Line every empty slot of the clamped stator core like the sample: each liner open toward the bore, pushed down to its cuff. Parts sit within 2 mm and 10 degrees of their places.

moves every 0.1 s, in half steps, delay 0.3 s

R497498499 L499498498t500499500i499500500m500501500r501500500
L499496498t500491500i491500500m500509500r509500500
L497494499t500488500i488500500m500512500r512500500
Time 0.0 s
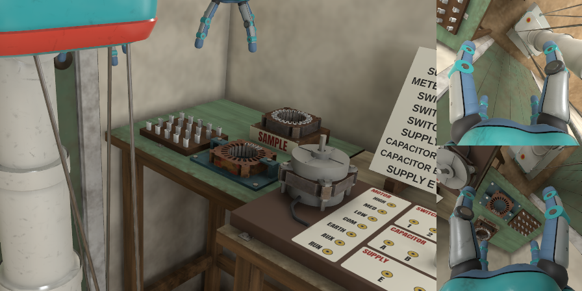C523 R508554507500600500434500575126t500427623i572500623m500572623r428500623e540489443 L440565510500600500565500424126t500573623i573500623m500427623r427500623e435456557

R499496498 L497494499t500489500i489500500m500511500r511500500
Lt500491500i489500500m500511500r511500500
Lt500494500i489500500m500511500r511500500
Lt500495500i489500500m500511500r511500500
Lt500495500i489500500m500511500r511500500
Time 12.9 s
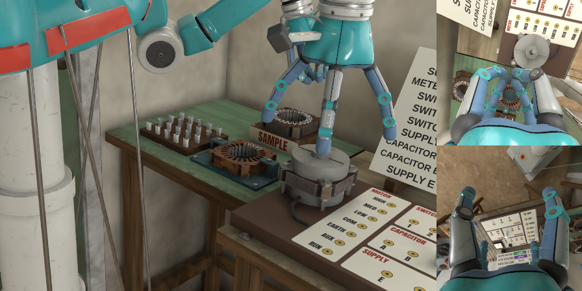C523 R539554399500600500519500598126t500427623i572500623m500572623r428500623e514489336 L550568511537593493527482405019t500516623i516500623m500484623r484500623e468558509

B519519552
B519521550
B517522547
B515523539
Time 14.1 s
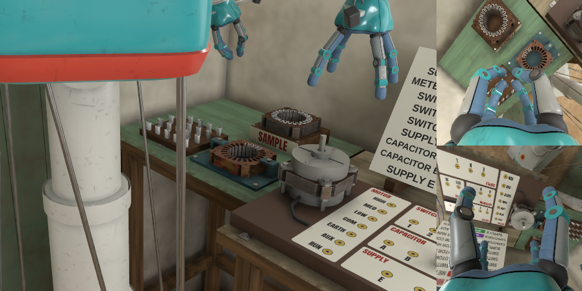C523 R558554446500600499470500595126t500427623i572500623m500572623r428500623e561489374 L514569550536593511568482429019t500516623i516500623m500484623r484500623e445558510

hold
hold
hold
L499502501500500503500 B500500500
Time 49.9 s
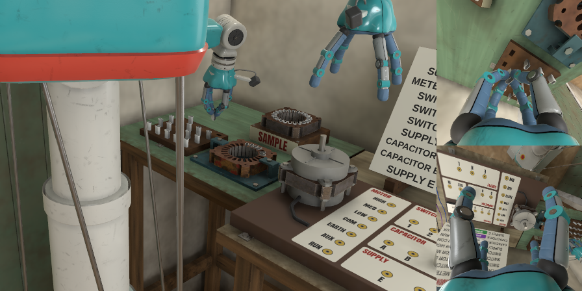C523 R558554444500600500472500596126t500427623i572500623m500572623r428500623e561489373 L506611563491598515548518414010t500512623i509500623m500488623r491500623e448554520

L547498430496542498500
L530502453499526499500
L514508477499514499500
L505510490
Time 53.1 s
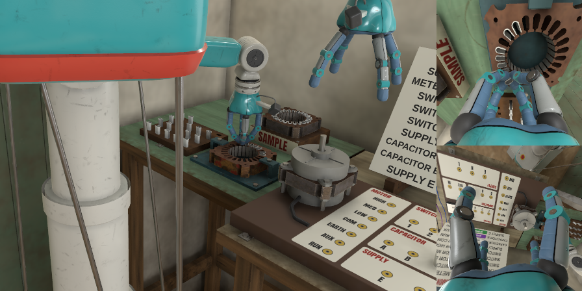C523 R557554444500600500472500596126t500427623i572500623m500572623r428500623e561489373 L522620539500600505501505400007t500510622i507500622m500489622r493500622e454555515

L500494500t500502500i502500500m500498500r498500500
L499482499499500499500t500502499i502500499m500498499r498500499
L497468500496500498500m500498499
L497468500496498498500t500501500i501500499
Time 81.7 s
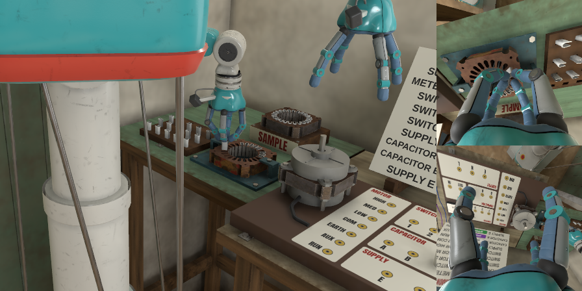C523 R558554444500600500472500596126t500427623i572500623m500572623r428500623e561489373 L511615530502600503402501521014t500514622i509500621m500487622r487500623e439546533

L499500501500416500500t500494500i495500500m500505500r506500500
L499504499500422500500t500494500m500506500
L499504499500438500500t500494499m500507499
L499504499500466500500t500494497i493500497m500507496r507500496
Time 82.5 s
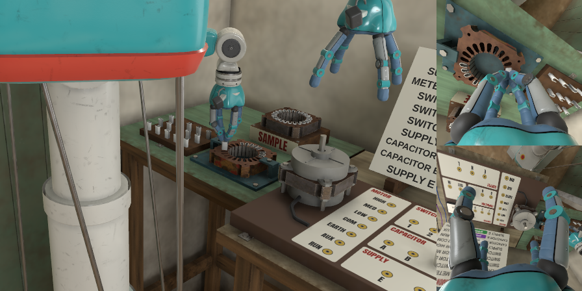C523 R558554444500600500472500596126t500427623i572500623m500572623r428500623e561489373 L511614530501600499414500449003t500508625i506500624m500492625r493500625e439551525

L494520497
L494526497r508500496
L494532497t500494497m500508496
L496534498r507500496
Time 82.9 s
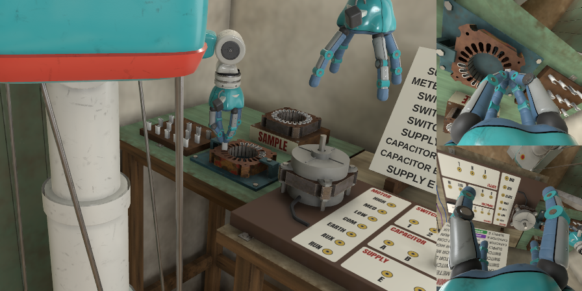C523 R557554444500600500472500596126t500427623i572500623m500572623r428500623e561489373 L511615530501600500414501449002t500508624i506500624m500492624r495500624e439552524

L494534500i493500496
L493534498m500507496
L493534498
L493534498r506500497
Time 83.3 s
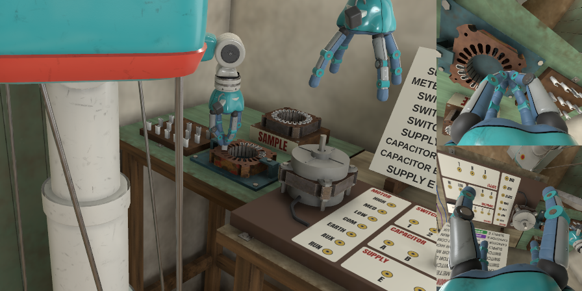C523 R557554444500600500472500596126t500427623i572500623m500572623r428500623e561489373 L511618530502600500414501449002t500508624i505500624m500492624r495500624e439552524

L493532498t500495497i494500497
Lt500488493i484500491m500516491r516500491
Lt500473479i466500469m500535470r534500469
Lt500464464i457500445m500544446r543500445
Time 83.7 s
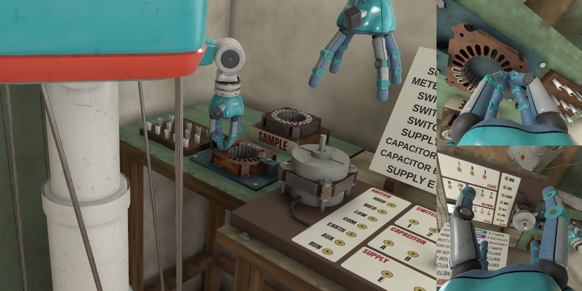C523 R557554444500600500472500596126t500427623i572500623m500572623r428500623e561489373 L511620530502600500414502449002t500508624i505500623m500492623r495500623e440552523

Lt500463462i457500441m500544442r543500441
L490524498m500543443r544500442
L490510498m500543444r545500443
L490496498t500464464i457500444m500543445r544500447
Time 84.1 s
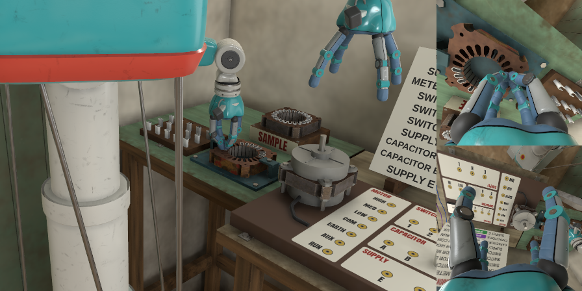C523 R557554444500600500472500596126t500427623i572500623m500572623r428500623e561489373 L511620530502600500414502449000t500506623i504500622m500494622r496500622e440552523

L493476501500498503500t500472475i464500461m500537462r537500462
L496458504501492501500t500492492i487500489m500514489r514500488
L494466511503476503500t500508500i509500500m500492500r491500499
L492486521504456504500t500510500i512500501m500490501r488500500
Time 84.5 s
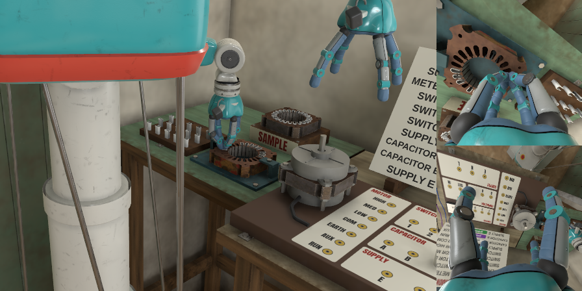C523 R558554444500600500472500596126t500427623i572500623m500572623r428500623e561489373 L510619530501600500415500448000t500506623i504500622m500494622r496500623e439552523

L491498532507436505500t500508501
L488500541508420503500
L485498543511414503500
L485498543513412502500m500499500
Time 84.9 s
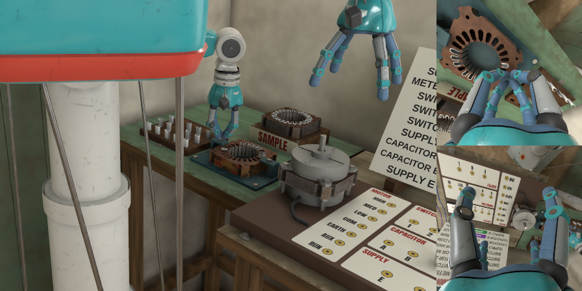C523 R558554444500600500472500596126t500427623i572500623m500572623r428500623e561489373 L509615534498600502429500429012t500513623i511500622m500488622r489500622e439552523

L487498545514412501500
L487498545514412501500
L487500545516412499500
L487502542517414498500
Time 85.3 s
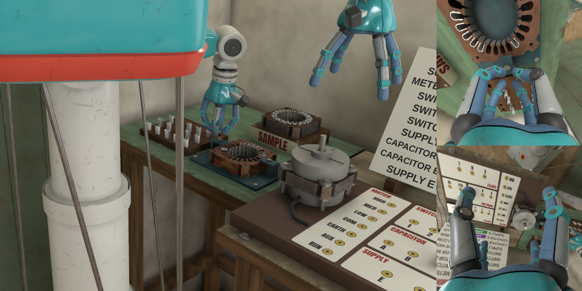C523 R558554444500600500472500596126t500427623i572500623m500572623r428500623e561489373 L506615543494600507486506401019t500516623i516500623m500484623r484500623e441555518

L487504539517422498500
L489508532514434498500
L493506522511456498500
L495504510506478497500
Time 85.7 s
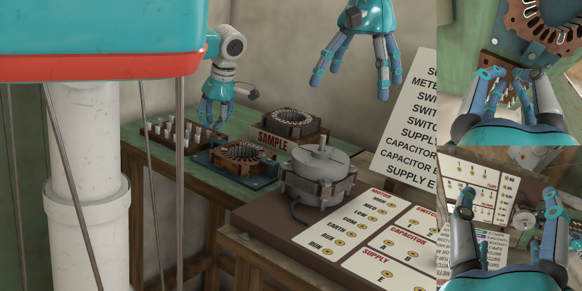C523 R558554444500600500472500596126t500427623i572500623m500572623r428500623e561489373 L503615553488598513548517414019t500516623i516500623m500484623r484500623e445557513

L498500504
hold
hold
hold
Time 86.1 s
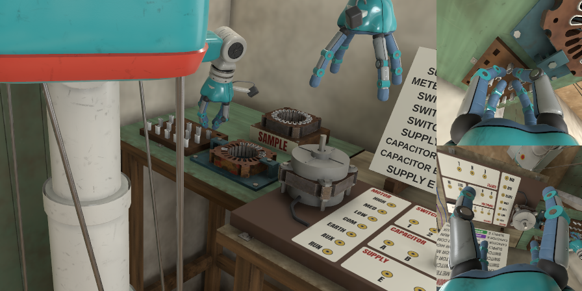C523 R558554444500600500472500596126t500427623i572500623m500572623r428500623e561489373 L502617557486598515571521432019t500516623i516500623m500484623r484500623e449558510

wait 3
L496514501501500501500
L496530504
L497530503
L499520501t500496500i495500500m500504500r504500500
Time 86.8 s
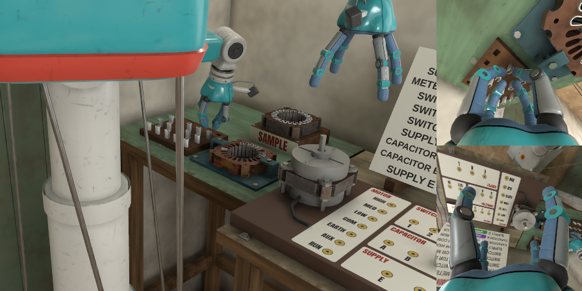C523 R558554444500600500472500596126t500427623i572500623m500572623r428500623e561489373 L502617557486598515570521432019t500516623i516500623m500484623r484500623e449558510

Lt500495500i494500500m500505500r505500500
L499500499t500495500m500505500r505500500
Lt500495500i494500500m500506500r505500500
Lt500500499i494500500m500501500r506500500
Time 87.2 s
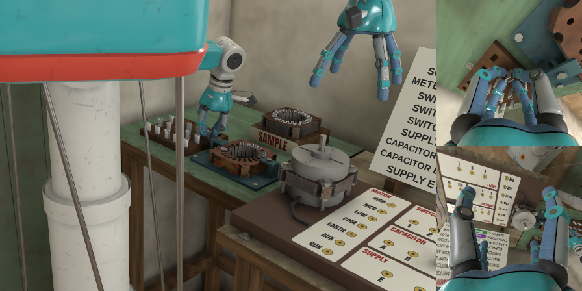C523 R558554444500600500472500596126t500427623i572500623m500572623r428500623e561489373 L502623558485598516570522432016t500515623i515500624m500485623r485500623e450557511

Li494500500m500501499r501500500
Li494500499r500500499
Lt500494498i495500496m500509496r506500496
Li495500495r508500496
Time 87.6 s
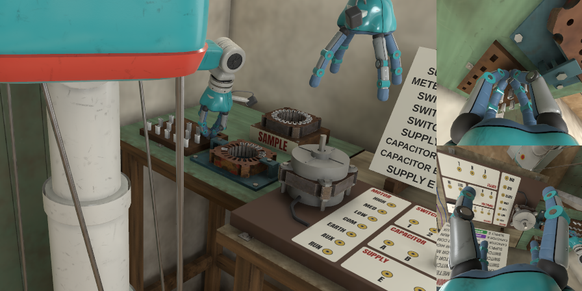C523 R558554444500600500472500596126t500427623i572500623m500572623r428500623e561489373 L502623558485598516570521432012t500512624i509500624m500487625r489500624e450557510

L497494500
L497488500i495500497
L499472501
L500456500i496500498
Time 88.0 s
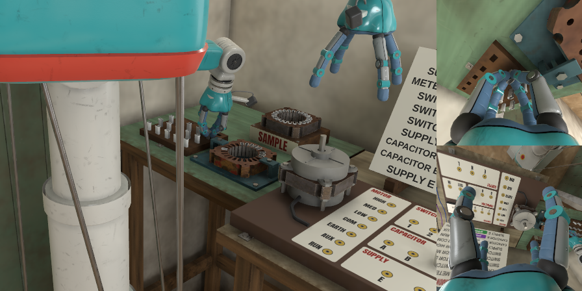C523 R558554444500600500472500596126t500427623i572500623m500572623r428500623e561489373 L502623558485598516570521432010t500511623i507500623m500488624r489500623e450557510

L505450493500504500500e490498507
L515452484499512499500
L534470460494532497500
L552488439492548497500
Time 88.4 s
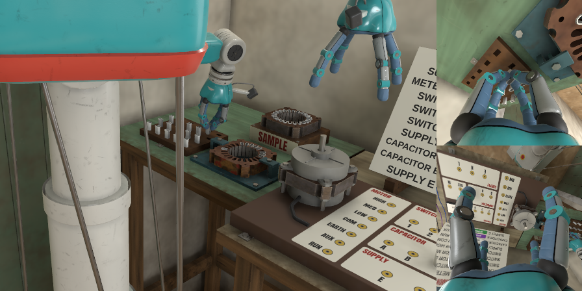C523 R558554444500600500472500596126t500427623i572500623m500572623r428500623e561489373 L502617558485598516570521432009t500511623i507500623m500488624r489500624e449558510

L563496426490556495500
L561498431492554494500
L543502450496538496500
L523506471499520499500
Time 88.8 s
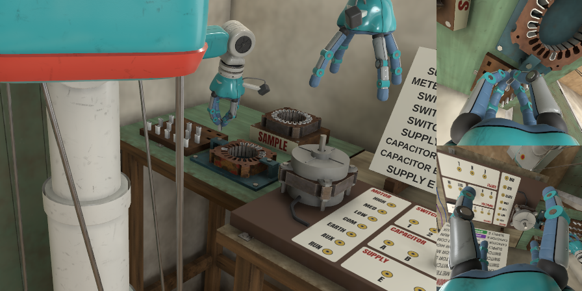C523 R558554444500600500472500596126t500427623i572500623m500572623r428500623e561489373 L511612548491599515550517415009t500511623i507500623m500488624r489500624e449558510

L506510489499508499500
L501510499t500495497i496500498m501508496
hold
L499498501500500500500
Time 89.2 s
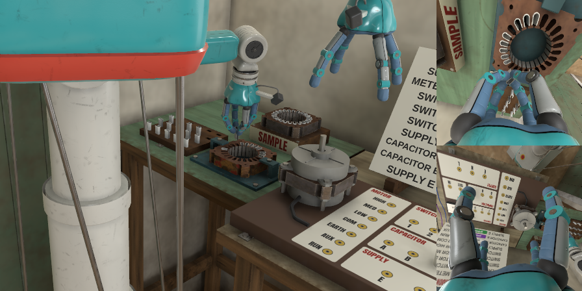C523 R558554444500600500472500596126t500427623i572500623m500572623r428500623e561489373 L519613538497599513528514405009t500511623i507500623m500488624r489500624e452558508

hold
L499498499t500495498m501508496
L499498499m501508496
Lm501508496
Lm501508496r506500497
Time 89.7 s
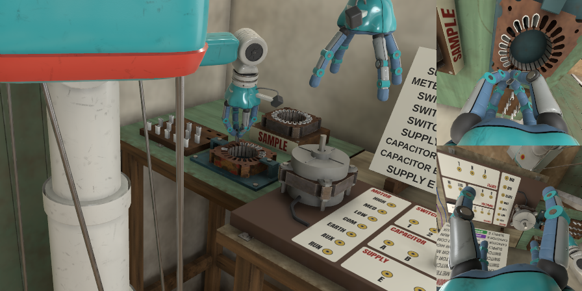C523 R558554444500600500472500596126t500427623i572500623m500572623r428500623e561489373 L519614539497599513527513405009t500511623i507500623m500488624r490500623e452558508

Lm502508496
Lm502508496
Lm502508496
L499498501499502501500t500493497i495500498m502510495r509500496
L500502503488508505500t500488494i488500494m502517491r515500492
L503504503478514506500t500483490i481500488m502524485r523500486
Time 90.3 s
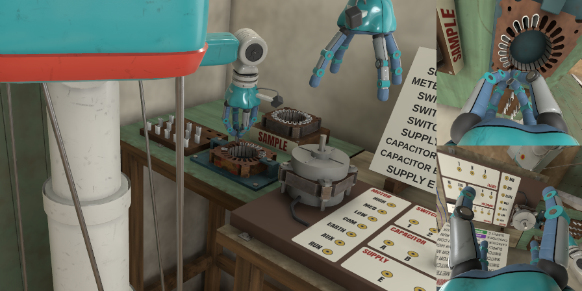C523 R558554444500600500472500596126t500427623i572500623m500572623r428500623e561489373 L519614538497599513527513405009t500511623i507500623m500489624r489500623e452558508

L503506503484512504500t500483489i480500486m502526483r523500484
L500508500i481500487m502525483
L496512498m502525483
L494516497m502525483
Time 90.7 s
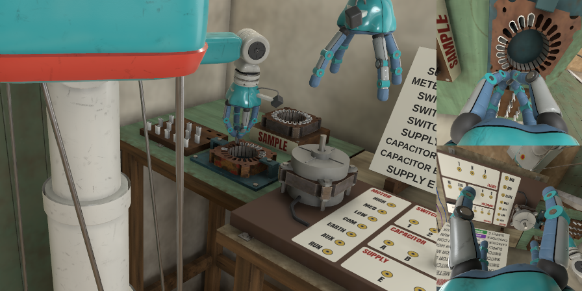C523 R558554444500600500472500596126t500427623i572500623m500572623r428500623e561489373 L520616539495600504521505402008t500510623i506500622m500489623r490500623e454557510

L494522497t500483489i480500487m502527482r524500484
L494526500499500501500t500481487i478500484m502529479r526500481
L493522498t500479485i476500481m502532475r529500478
Lt500479486i472500477m500532476r530500477
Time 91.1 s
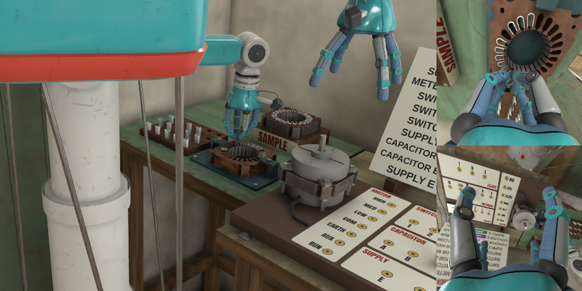C523 R557554444500600500472500596126t500427623i572500623m500572623r428500623e561489373 L520618539495600504519504402007t500510623i505500622m500489623r491500623e455556511

hold
L493516498
hold
hold
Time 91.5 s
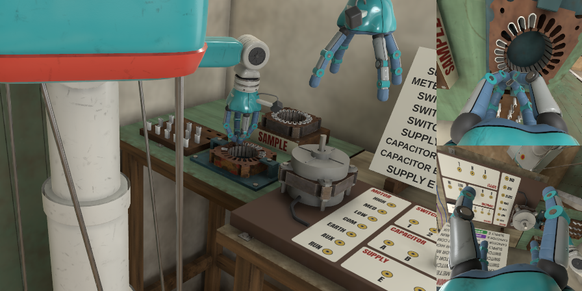C523 R557554444500600500472500596126t500427623i572500623m500572623r428500623e561489373 L520619539495600503519504402007t500509622i505500622m500489623r491500623e456556511

hold
L494506500t500489494i485500490m500518490r517500490
L497498500t500499500i499500500m500501500r501500500
L497496500t500501500i501500500m500499500r499500500
L497494500500498500500t500502500i502500500m500498500r498500500
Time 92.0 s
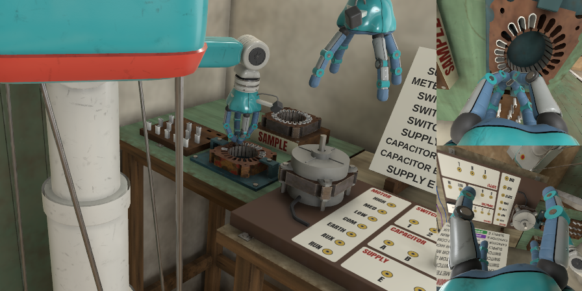C523 R557554444500600500472500596126t500427623i572500623m500572623r428500623e561489373 L520619539495600503519504402007t500509622i505500622m500489623r491500623e456556511

L497482500500496497500t500503499i503500499m500497499r497500499
L497470500499492493500t500503499i503500499m500497499
L496470498498490491500r498500499
L493478498498484491500t500496501i498500501m500505500r504500500e482504498
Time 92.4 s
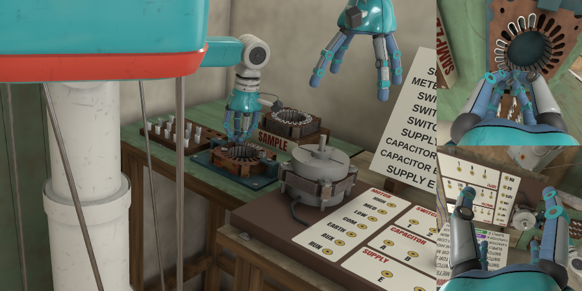C523 R558554444500600500472500596126t500427623i572500623m500572623r428500623e561489373 L520619539494600503520504402012t500512623i507500623m500487624r488500624e456556511

L496488498500468494500t500497501i498500502m500505500r504500501
L499494501500450497500t500496500i497500501
L501498499499430499500t500495500i495500500m500506500r505500500
L500500500500416500500t500495500i495500500m500505500r506500500
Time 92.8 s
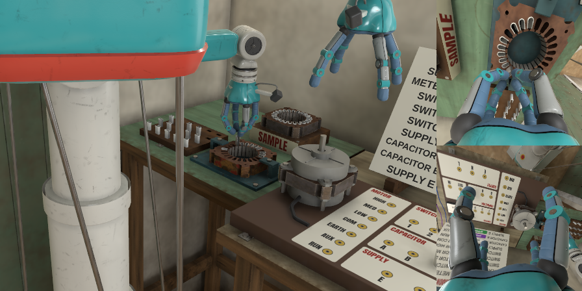C523 R558554444500600500472500596126t500427623i572500623m500572623r428500623e561489373 L519613539500600501528501404016t500514623i510500622m500485623r487500623e453557510

L499502499500422500500t500495500m500505500r506500500
L499502499500438500500t500494499i496500499m500507499r506500499
L499504499500466500500t500495497i492500496m500508496r507500496
L499504499t500494496i491500495m500509495r508500495
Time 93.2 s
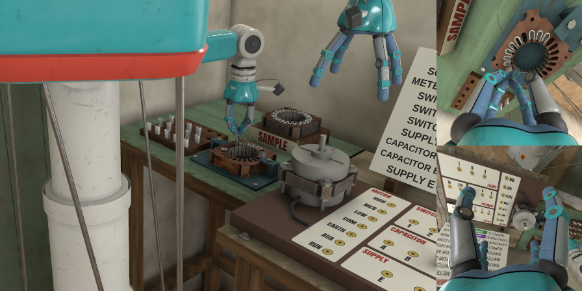C523 R558554444500600500472500596126t500427623i572500623m500572623r428500623e561489373 L519613539501600501570500428005t500509624i507500624m500491624r491500624e455559504

L497508500t500494496m500509495r508500495
L496512498t500494497r508500496
L494514497
L494520497
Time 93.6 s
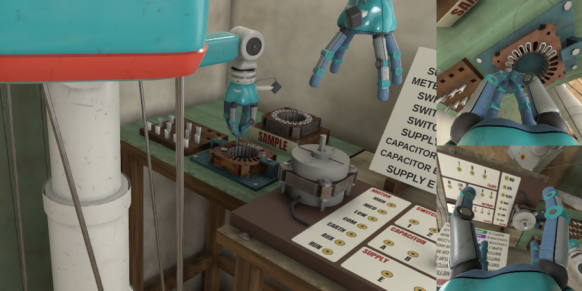C523 R558554444500600500472500596126t500427623i572500623m500572623r428500623e561489373 L519614539501600501588500452002t500508624i506500624m500492624r493500624e458559499

L494528497499500501500m500508496
L494532497
L494532497m500507496
L494530497i493500496
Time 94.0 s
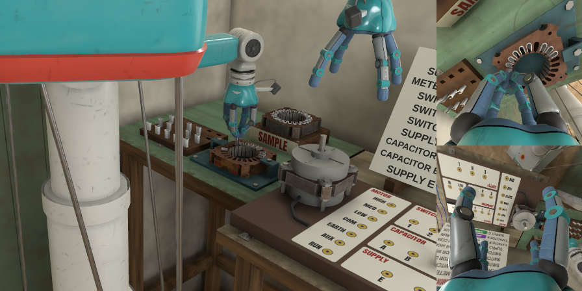C523 R557554444500600500472500596126t500427623i572500623m500572623r428500623e561489373 L519615539501600502587500452002t500508624i505500624m500493624r494500624e457559499

L494530497t500495497
L494530497r506500497
L494528497m500507497
L493530498
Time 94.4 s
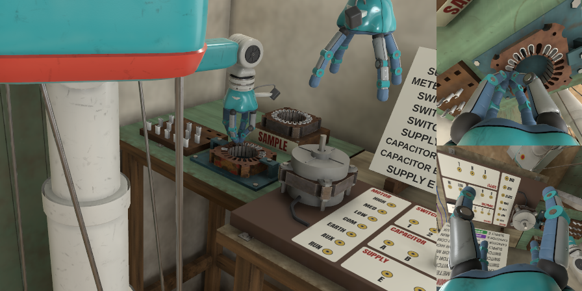C523 R557554444500600500472500596126t500427623i572500623m500572623r428500623e561489373 L519619539501600502588500452002t500508624i505500624m500492624r494500623e458559499

Li494500497m500506497
hold
Lt500496498
Lt500482487i475500480m500525481r525500481
